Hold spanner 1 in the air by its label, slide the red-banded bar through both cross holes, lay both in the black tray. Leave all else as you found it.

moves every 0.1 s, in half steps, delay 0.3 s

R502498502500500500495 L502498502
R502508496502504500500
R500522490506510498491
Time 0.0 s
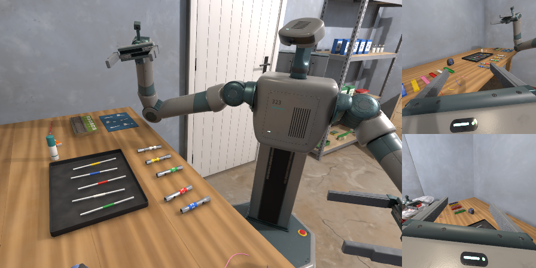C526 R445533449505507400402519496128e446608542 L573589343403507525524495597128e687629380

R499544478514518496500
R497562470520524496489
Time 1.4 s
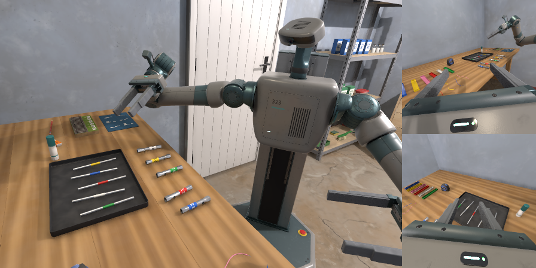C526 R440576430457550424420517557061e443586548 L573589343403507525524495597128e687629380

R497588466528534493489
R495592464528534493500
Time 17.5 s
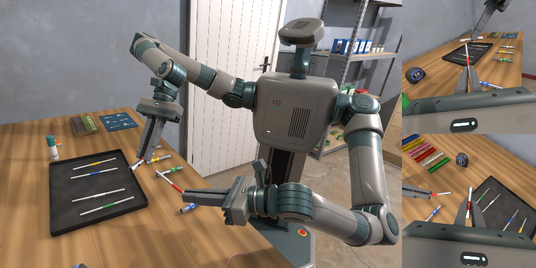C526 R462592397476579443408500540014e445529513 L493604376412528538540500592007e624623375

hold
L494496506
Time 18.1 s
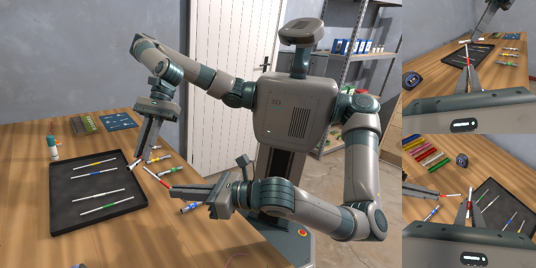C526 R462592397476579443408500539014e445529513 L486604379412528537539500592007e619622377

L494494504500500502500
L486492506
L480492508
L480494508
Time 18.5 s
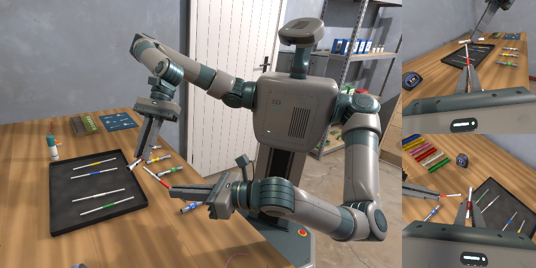C526 R462592397476579443408500539014e445529513 L485604380412528537539500592007e619622377

L484496508
L488496508
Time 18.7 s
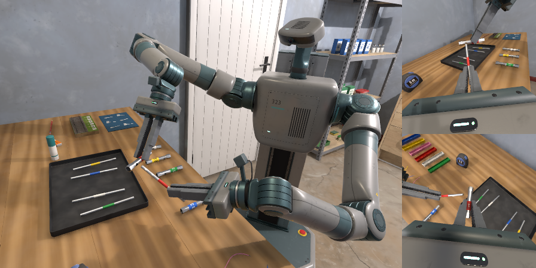C526 R462592397476579443408500539014e445529513 L483604380411528537539500592007e617622377

L494498506
L496500504
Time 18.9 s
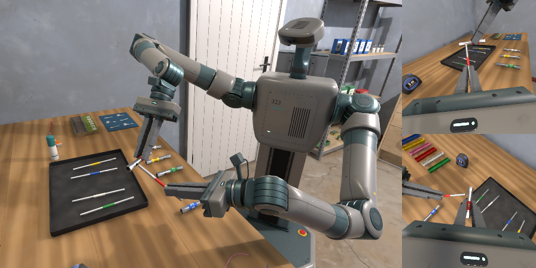C526 R462592397476579443408500539014e445529513 L482604381411528537539500592007e615621378

L498502502
L500502502500500500500
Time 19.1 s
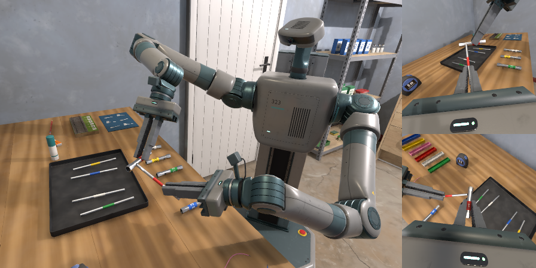C526 R462592397476579443408500539014e445529513 L481604381411528537539500592007e614621378

L504498500496500492500
L508490500492500484500
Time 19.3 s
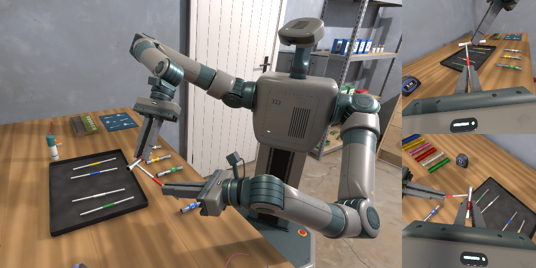C526 R462592397476579444408500539014e445529513 L480604381411527538539500592007e614621378

R504494500 L510476498487500472500
L512466498485500462500
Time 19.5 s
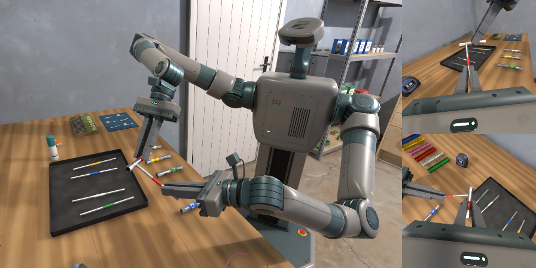C526 R462592397476579444408500539014e445529513 L480604381412528538539500592007e614621378

L512458496481500458500e469370463
L512456498481500456500
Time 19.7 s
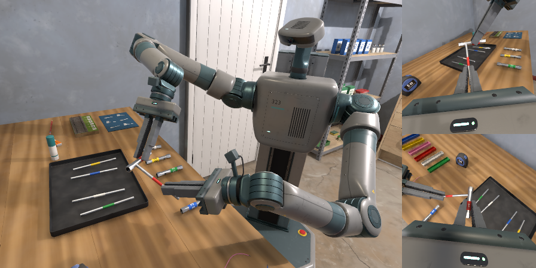C526 R462592397476579444408500539014e445529513 L481603381414535537539500592007e614616376

L508454500481500458500
L504454502483500460500
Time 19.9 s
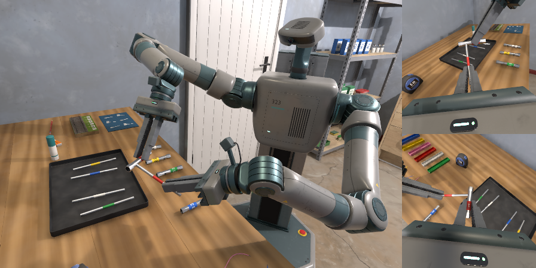C526 R462591397475579443408500539014e445529513 L482599380421551534539500592007e611605372

L502466502489500474500
L498478504
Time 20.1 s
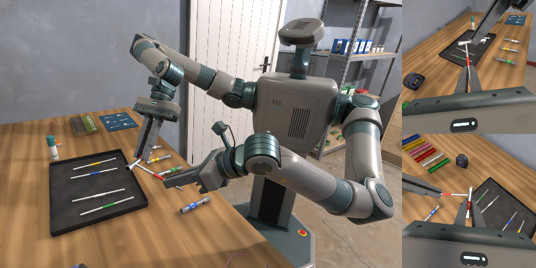C526 R462591397475578443408500539014e445529513 L483596380427561531539500592007e608593371

L498490504
hold
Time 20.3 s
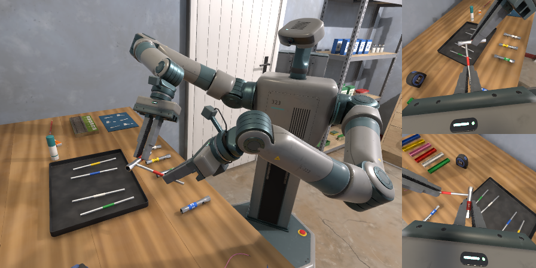C526 R462591397476578443408500539014e445529513 L482593380435571528539500592007e603583371

L498494504
hold
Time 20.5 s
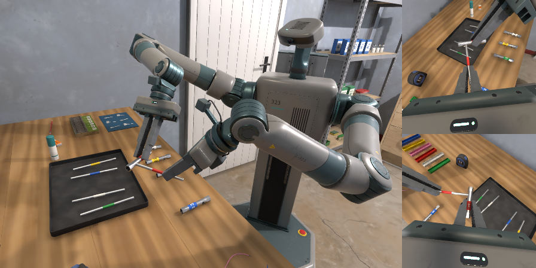C526 R462591397476579443408500539014e445529513 L482593380435571528539500592007e602582372

hold
hold
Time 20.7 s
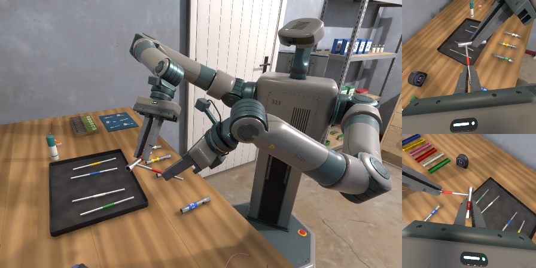C526 R462591396476579443408500539014e445529513 L482592380435571528539500592007e602582372

L504496500
hold
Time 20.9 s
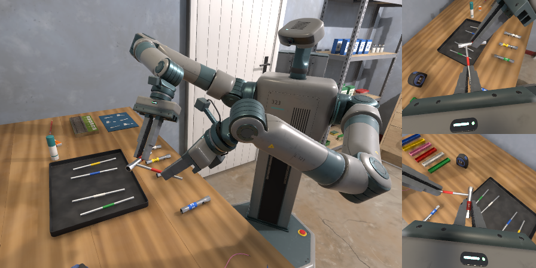C526 R462591397476579443408500539014e445529513 L482592381435570528539500592007e602582372

L500496502
L496496504
L490498508
L486498510
L478498513
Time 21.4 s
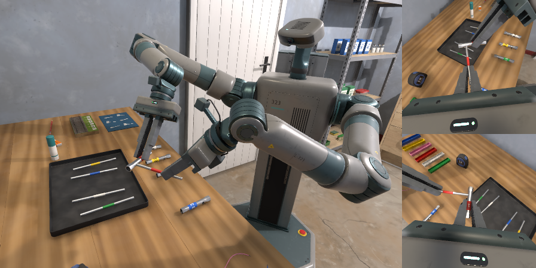C526 R462591397476579443408500539014e445529513 L481592381435571528539500592007e601582372

L470498515
L462496519
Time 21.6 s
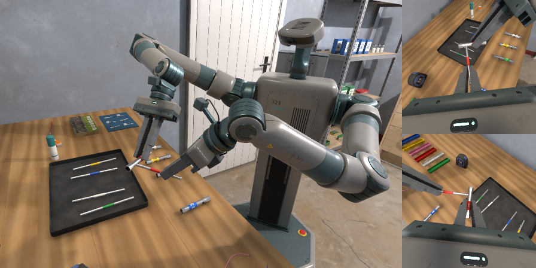C526 R462591397476579443408500539014e445529513 L480592381435570528539500592007e600582373

L458496519
L460496519
